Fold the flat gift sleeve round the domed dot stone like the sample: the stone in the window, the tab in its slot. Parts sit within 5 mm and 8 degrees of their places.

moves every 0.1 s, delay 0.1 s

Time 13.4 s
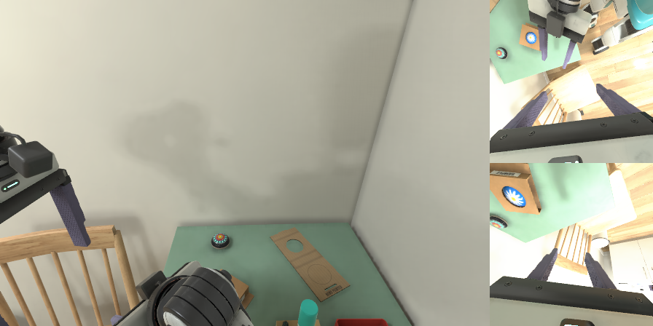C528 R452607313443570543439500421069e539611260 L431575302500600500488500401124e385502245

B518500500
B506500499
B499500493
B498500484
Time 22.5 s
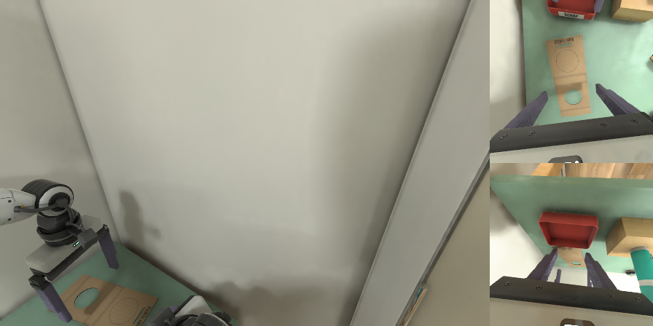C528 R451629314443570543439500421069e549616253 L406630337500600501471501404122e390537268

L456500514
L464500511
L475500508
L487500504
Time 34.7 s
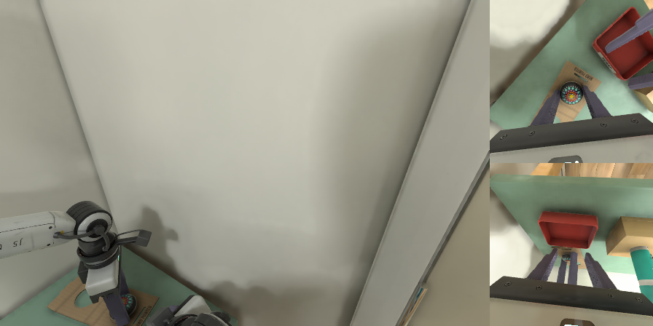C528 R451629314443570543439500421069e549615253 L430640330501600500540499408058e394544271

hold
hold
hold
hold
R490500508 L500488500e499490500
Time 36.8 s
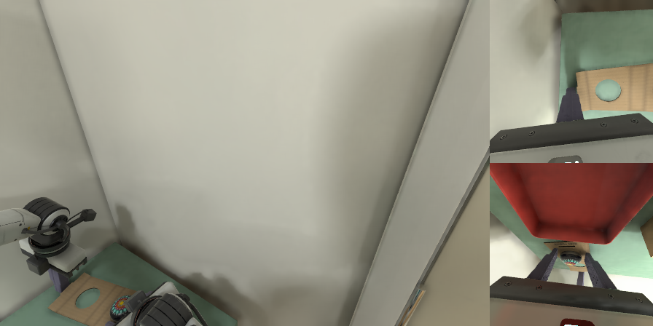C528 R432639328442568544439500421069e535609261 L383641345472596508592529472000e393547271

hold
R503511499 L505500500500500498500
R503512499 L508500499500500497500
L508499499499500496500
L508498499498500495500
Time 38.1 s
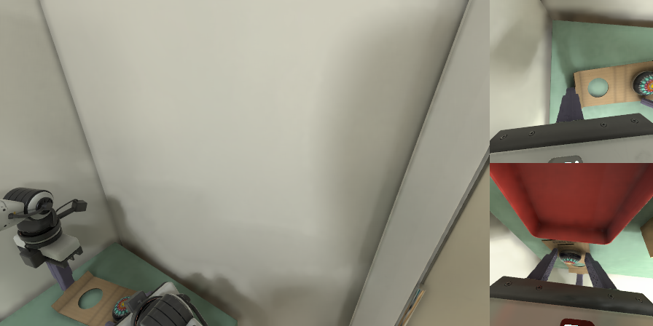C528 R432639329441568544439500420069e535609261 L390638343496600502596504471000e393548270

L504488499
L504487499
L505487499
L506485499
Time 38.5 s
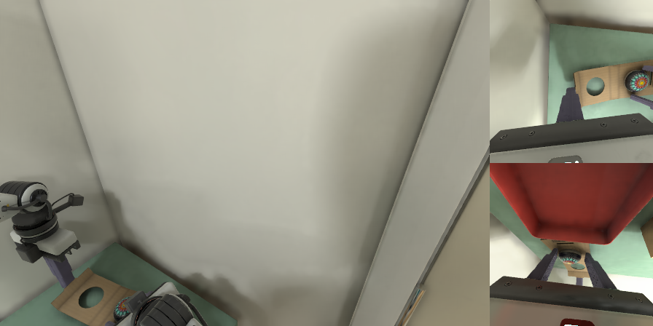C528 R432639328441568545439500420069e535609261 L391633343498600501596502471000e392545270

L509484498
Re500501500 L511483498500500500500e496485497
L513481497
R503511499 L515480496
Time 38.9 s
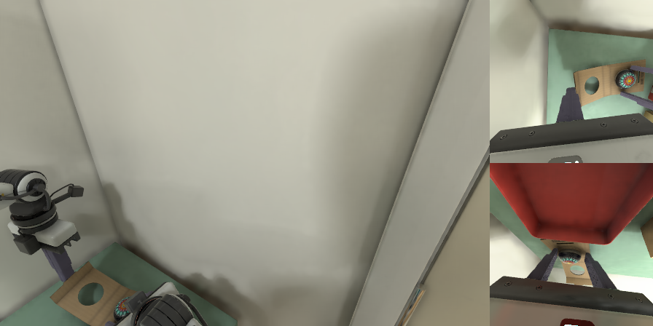C528 R432639328441568545439500420069e535609261 L395625342498600501596502471000e390539268

L519480495500500501500
R503510500 L521481494500500502500
R504509499 L524484493
L525487493
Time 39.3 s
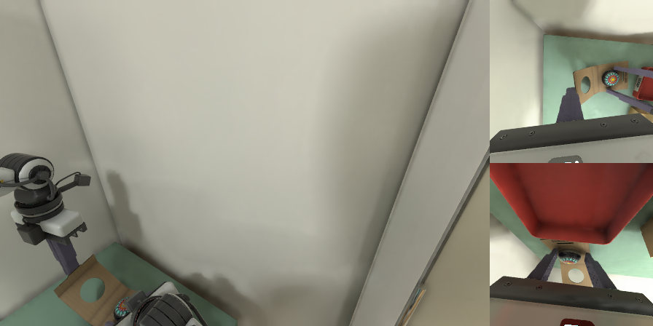C528 R432639329442568544439500420069e535609261 L403616339496600501596504471000e389533266

R503508499 L524490493500500500500
L520493494501500501540
R502507500 L512497497500500501540
L504500499500500500540
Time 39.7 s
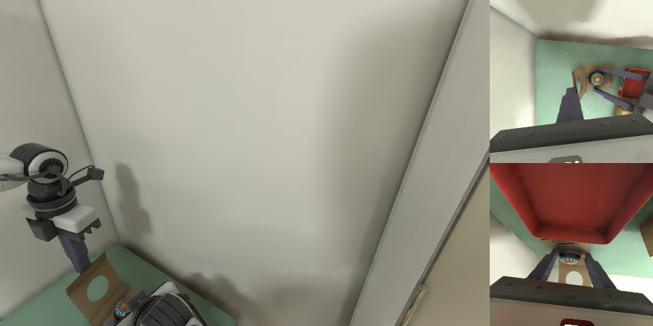C528 R433639328442568544439500421069e535609261 L413611336494600502595506471000e389531266

L500501500500500499540
L499501501500500499540
L500502501499500500540
L500502500499500500540
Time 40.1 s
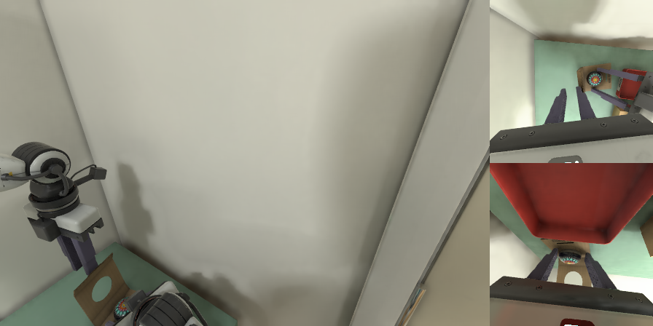C528 R432639328442569544439500421069e534608261 L413611336495600502596506471047e389531266

L500502500500500500540
L499501500500500500527
hold
L500501500
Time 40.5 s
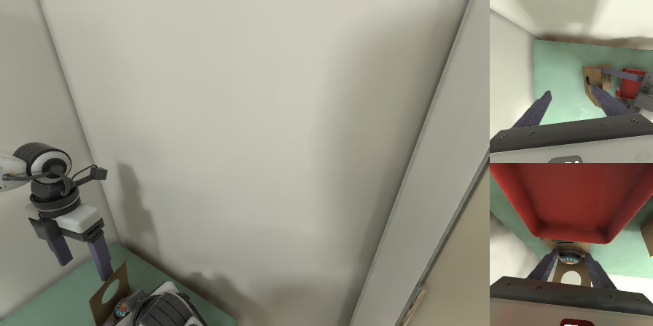C528 R432639328442569544439500421069e535608261 L413611336495600502596506471102e389531266

L506504499
L513508497500501501500
R502506499 L518511495
L518512495500500499500
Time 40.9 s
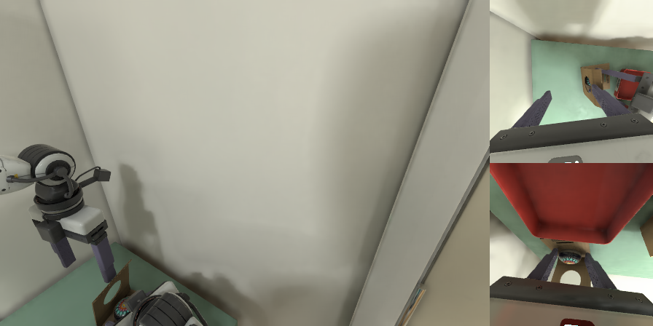C528 R432639328442569544439500421069e535609261 L417613335494600502595506470102e390531267

L512508497
R502506500
hold
L500501500
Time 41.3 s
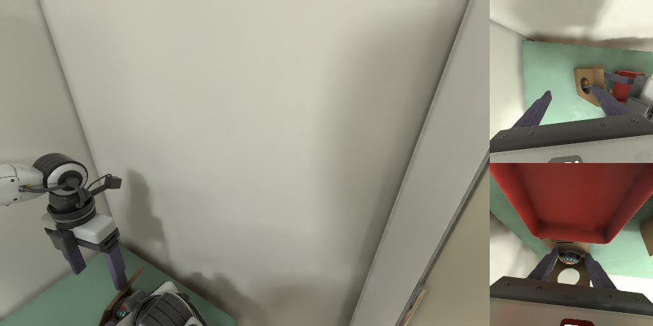C528 R433639328442569544439500421069e535608261 L421616333495600502595505470102e390532267

L499501500500500500478
L496498501
L493496502499500499460
L489495504499500498460
L486496505499500498460
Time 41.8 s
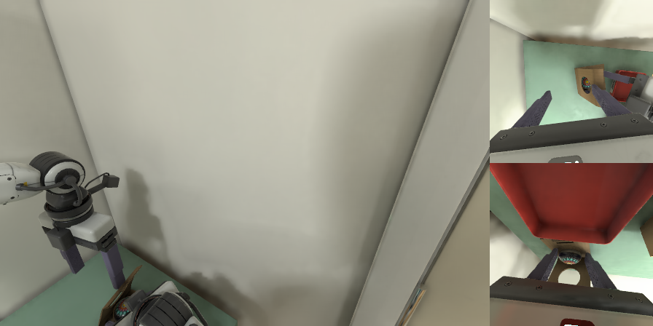C528 R433639328442569544439500421069e535608261 L419614334496600501595504470096e390532267

L484497505500500498460
L483498506500500498466
L483499506
L485500505
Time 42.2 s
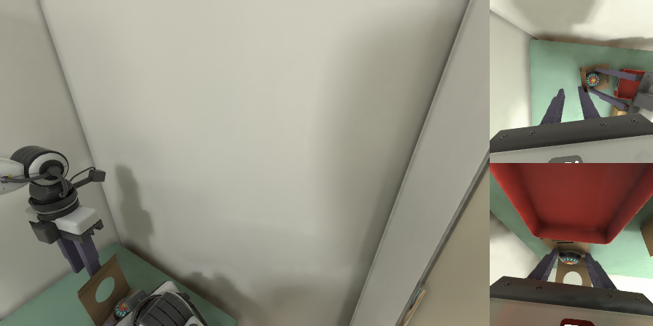C528 R433639328442569544439500421069e535608261 L412613336500600501596501470030e388533266

L487498504
L490496503
L494492502500500500500
L498488501e502491500
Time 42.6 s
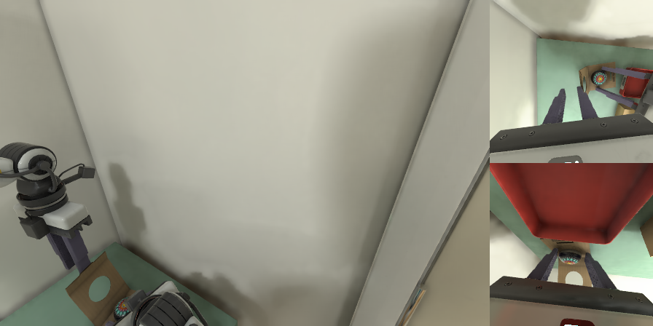C528 R433639328442569544439500421069e535608261 L407612338500600500595501470030e388533266

L502485500
L506485499
L508490498
L509495498
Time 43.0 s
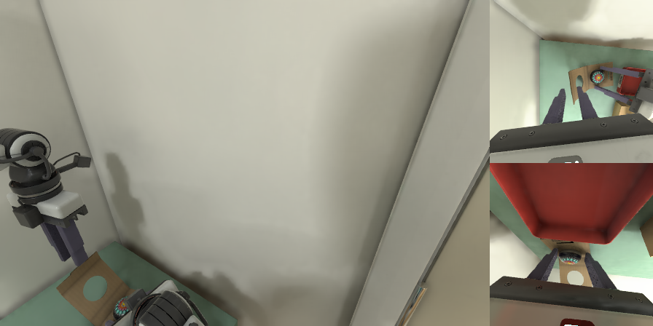C528 R433638328442569544439500421069e534608261 L408604337499600501596501470030e389528265

L506498499
hold
hold
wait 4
L499501500
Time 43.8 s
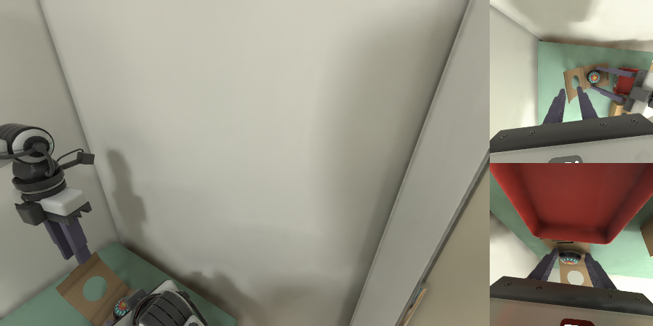C528 R433638328442569544439500421069e534608261 L410604337500600501595501470030e389528265

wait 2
L500501501
L500502501
L496505501499500499500
L492509502499500498500
L492514503499500497500
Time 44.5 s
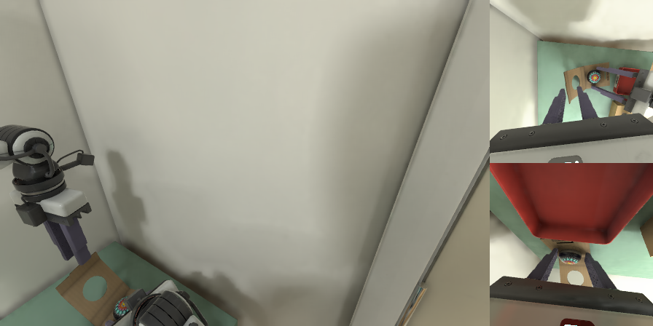C528 R433638328442569544439500421069e534608261 L409605337500600500596499470030e389529265

L493518503499500496500
L496521502499500496500
L499521501
L501517500500500499500
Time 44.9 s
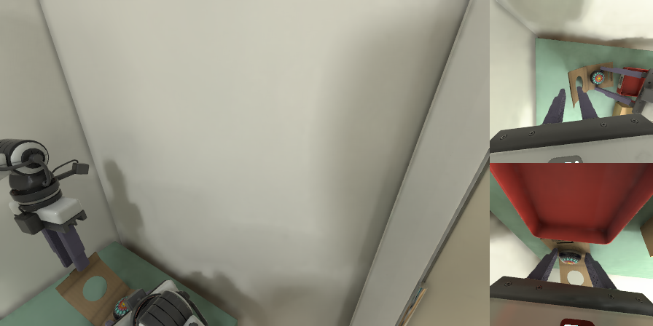C528 R433638328442569544439500421069e535608261 L407613338506600498595494471030e389534266

L502513500
L501507500
hold
hold
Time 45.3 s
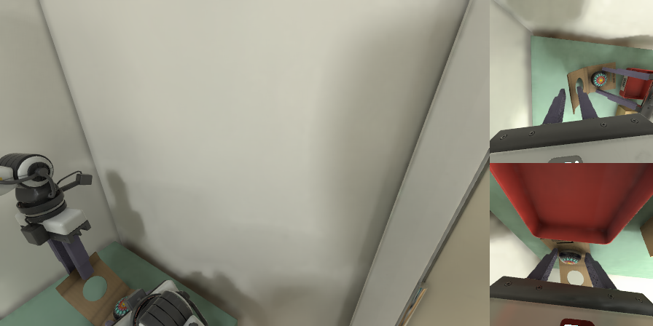C528 R433638328442569544439500421069e534608261 L408618338506600498595493470030e389536267

L500500500500500500479
hold
hold
hold
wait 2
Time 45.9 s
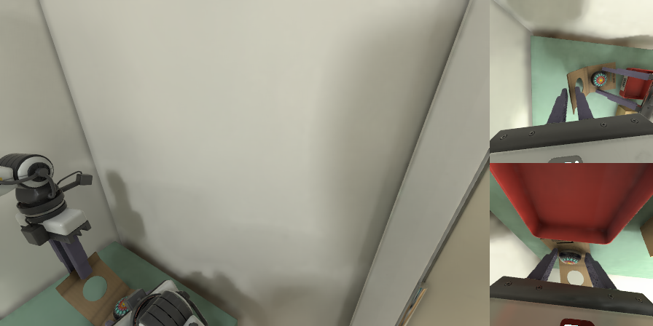C528 R433638328442569544439500421069e534608261 L408618338506600498595493470007e389536267

L498502501501500502500
L495505502502500506500
L493507503503500509500
L493509503504500512497
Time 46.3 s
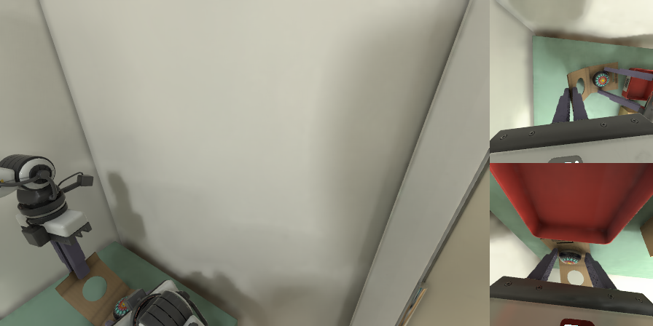C528 R433638328442569544439500421069e535608261 L406619338500600500596500470008e389535267

L492510503504500514500
L492511503504500514500
L492512503504501514508
L491512503504500515500
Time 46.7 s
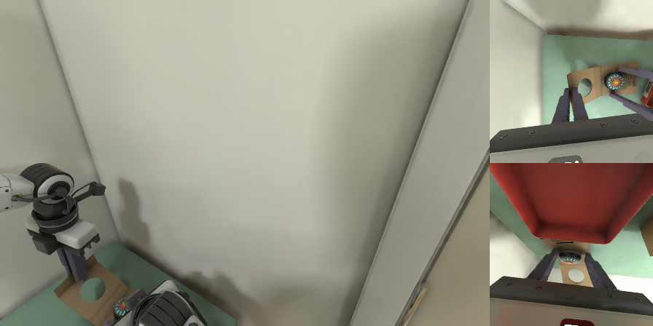C528 R433638328442569544439500421069e534608261 L403623339480598507593521471002e391534268

L493511503504500513500
L494509502503500510500
L497506501501500506500
hold
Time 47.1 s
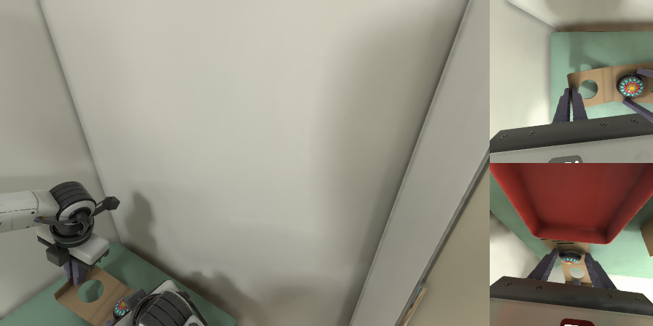C528 R433638328442569544439500421069e534608261 L400627340463592512588539473007e394534271

hold
R500500500500500500500 L500500500500500500500
hold
hold
R500501500
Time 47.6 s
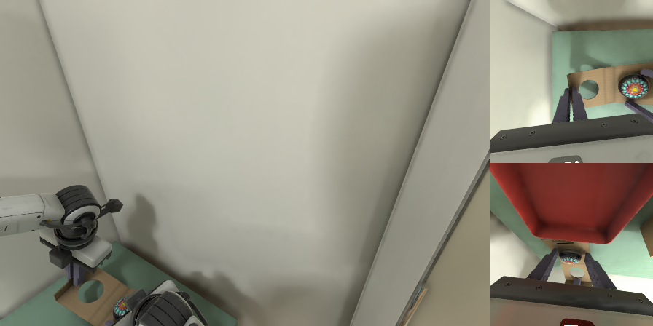C528 R433638328442569544439500421069e535608261 L400626340462591512587540473007e394534271

hold
hold
L501501499499500498521
L503499498498500495500
L505495498497500491500
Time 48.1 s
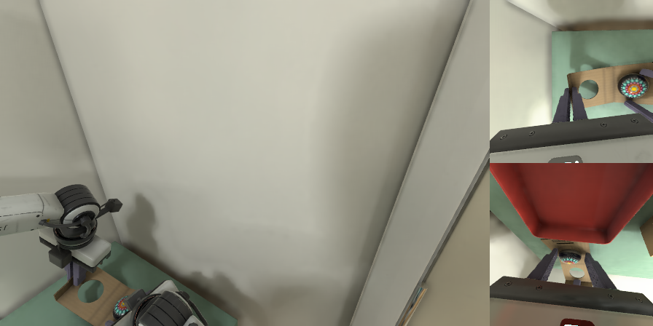C528 R433638328442569544439500421069e535608261 L400626340464593511588538473006e393534270

L506490498496500488500
L505488498496500486500
L507488498495500485500
L508489498495500485500
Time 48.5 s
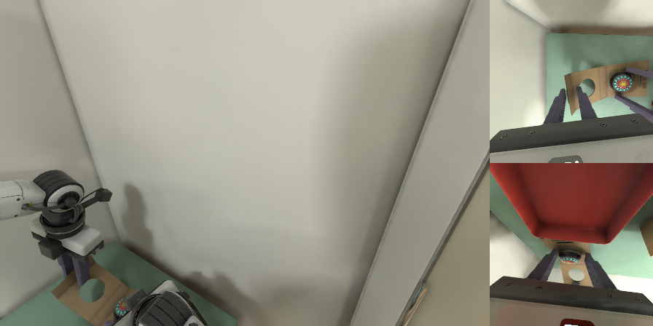C528 R433638328442569544439500421069e535608261 L403622339482598506594519471028e390534267

L508489498496500486500
L506490498497500490500
L505490498
L504486499499500499500
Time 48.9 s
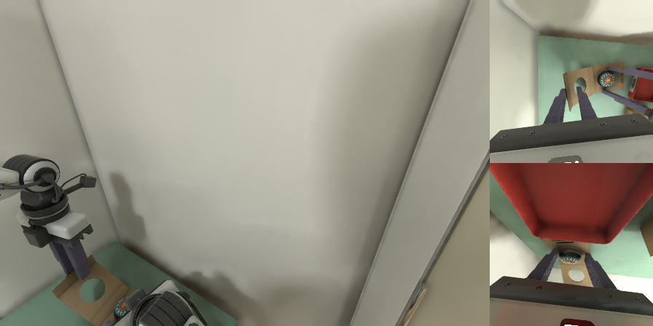C528 R433638328442569544439500421069e535608261 L406617338499600500595501470028e389535266

R500500501500500500507 L501482500
R498499503 L498482501500500501500
R495498505499500499500e497494511 L494485502501500502472
R493498507e497491515 L490491503501500502500
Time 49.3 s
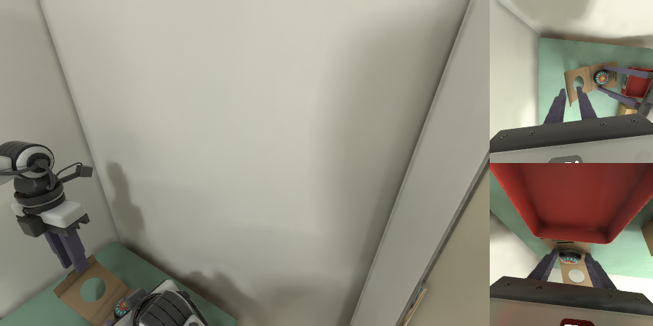C528 R432638329442569544439500421076e534607263 L406610338499600500595501470028e389531266

R494499508e497491513 L488497503500500502500
R496499505e498495507 L492500502
hold
hold
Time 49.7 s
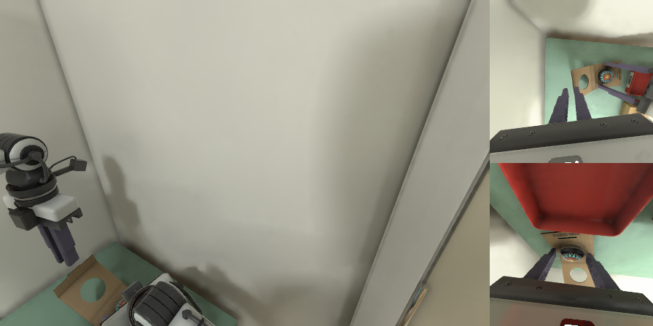C528 R430638331443570544439500421076e533605266 L402609339497600500595503470000e389531266

R500500500500500500469
hold
hold
hold
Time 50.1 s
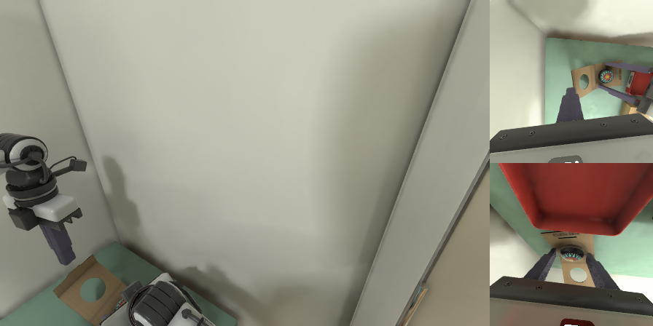C528 R430638331443570543439500421059e533605266 L402609339497600501595503470000e389531266

hold
hold
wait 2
R500498500 L496503502
R500497500 L492508504500500499500
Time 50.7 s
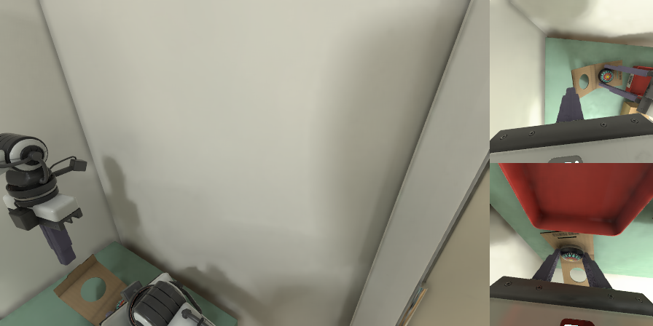C528 R430638331443570543439500421057e533605266 L401609339497600501595503470000e389531266

R502497499 L492513504
R504498498 L495516502500500499500
R503501498 L498516500
R501502499 L500514500
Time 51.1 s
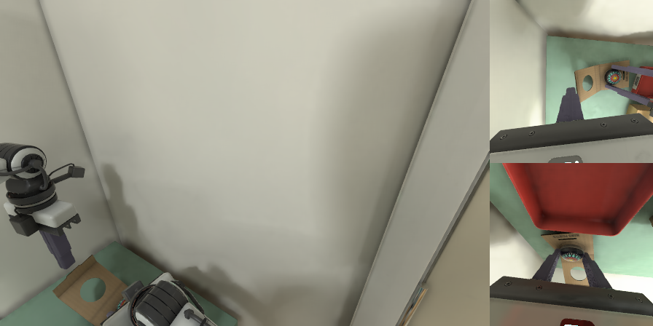C528 R431637331443570543439500421057e534606266 L399615340498600500595502470000e389535267

L500510500
R500501500500500500511 L501507500
hold
hold
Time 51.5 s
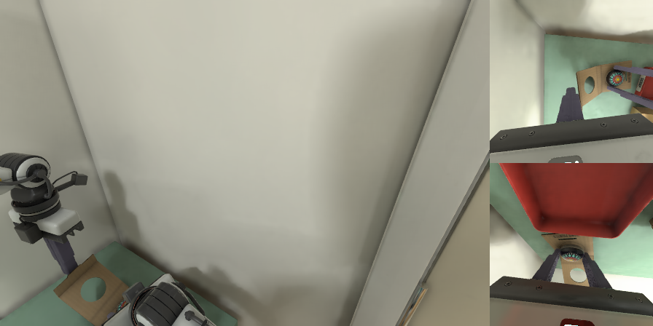C528 R431638331443570544439500421057e534606266 L399619340498600500595502470000e390537267

hold
hold
hold
R502500499
R511500493
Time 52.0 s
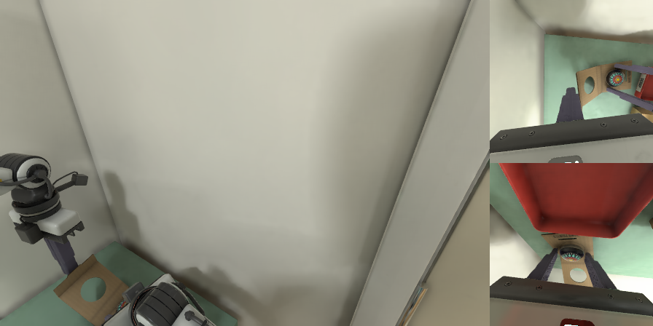C528 R431638331443570543439500421068e534606266 L399619340498600500595502470000e390537267

R518500487
R514502490
R505505497
R500507501
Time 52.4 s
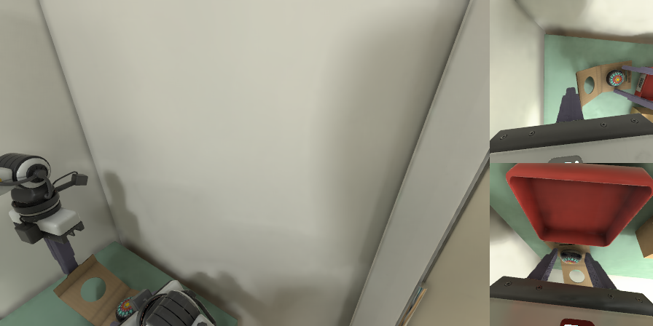C528 R437638327443570544439500421068e539609263 L399618340498600501595502470000e389537267

R500507500
hold
hold
hold
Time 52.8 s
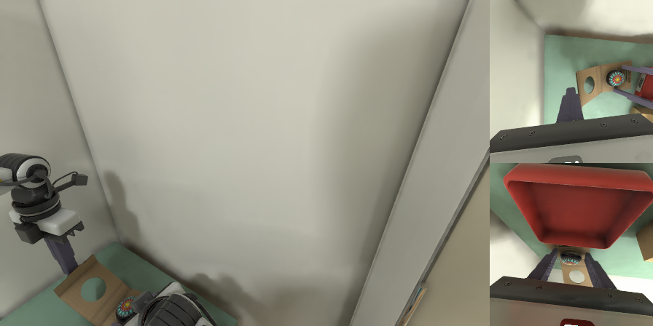C528 R436638327442569544439500420068e540609263 L399619341498600501595502470000e390537267

L506500498
R502508500 L512498496
L516494495500500501500
L518491495500500501500
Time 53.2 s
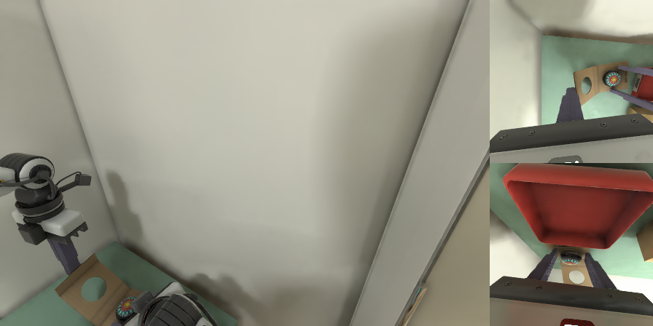C528 R436638327442568544439500420068e540609263 L404617339497600501595503470000e389535267

L522489494500500501500
L524488493e502488500
L523490493500500501500
R502507500 L519492494500500501540
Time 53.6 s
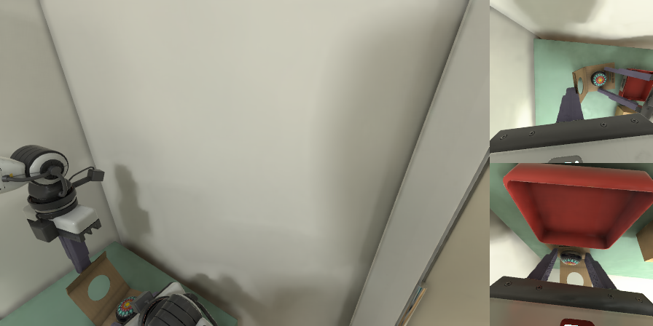C528 R436638327442568544439500420068e540609263 L413612336495600501595505470000e390531267

L512496497500500500540
L504499499500500500540
L500500500500500500540
L499501500500500500540
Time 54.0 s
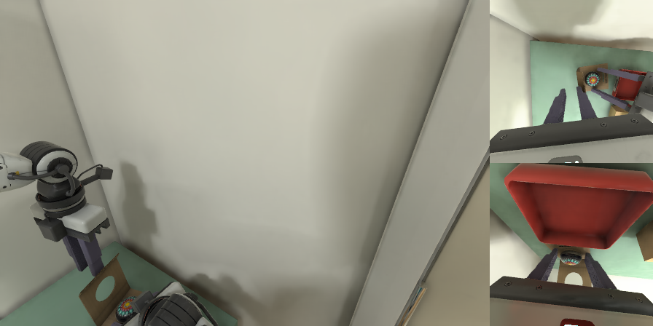C528 R436638327442569544439500420068e540609263 L417611335495600502595506471046e390529267

L499502500500500500540
L499502500499500500535
hold
L501502500
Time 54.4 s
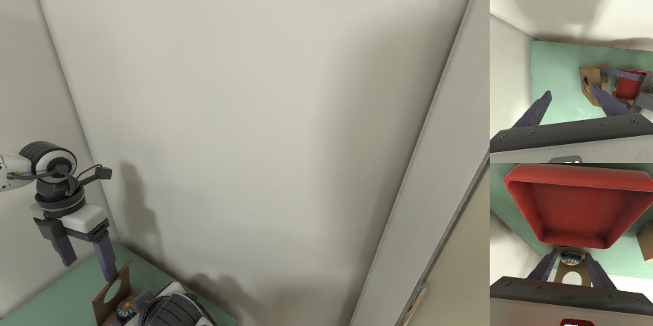C528 R436638327442569544439500420068e540609263 L416611335495600501595505471102e390530267

L507504499
R501506500 L513507497501500501500
L517511495
R501505500 L518512495500500500500
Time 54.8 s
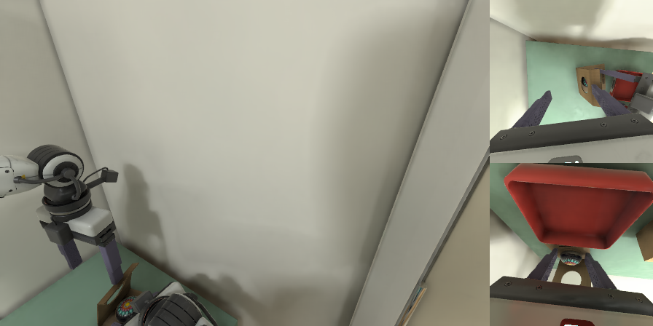C528 R436638327442569544439500420068e539609263 L422613334495600502595506471102e390530267

L511509497499500499500
hold
hold
hold
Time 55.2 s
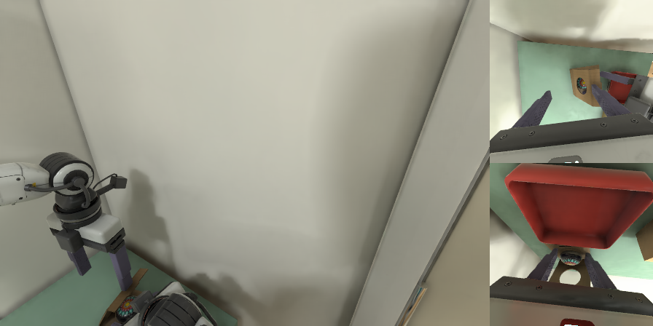C528 R436638327442569544439500421068e540609263 L425615333496600501595504471102e391531268

R502500499
R504494497
R511485492
R521478485
R528475479
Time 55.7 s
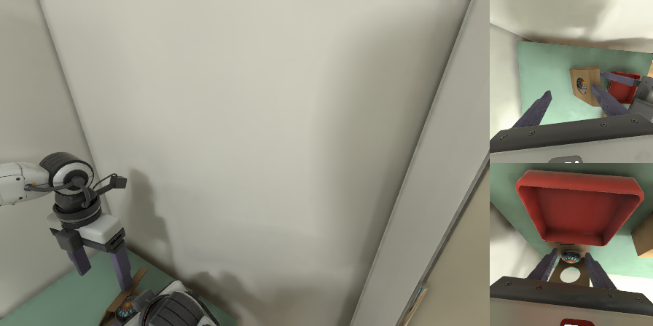C528 R440634324443570544439500421068e543611261 L425615332496600501595504471102e391531268

R530473477 L501502500
R526477480 L508508498499500498500
R519484486 L516514496498500495500
R510492493 L518517495498500494500
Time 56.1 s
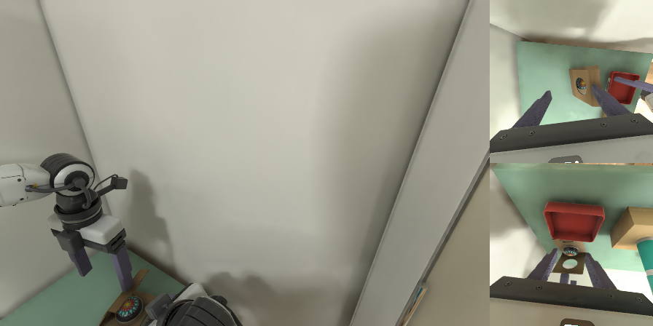C528 R452623315443569544439500421068e550614258 L427617332498600500596501471102e392533269

L517517495499500494500
L514518495499500494500
L509519497498500494500
L505519498498500494500
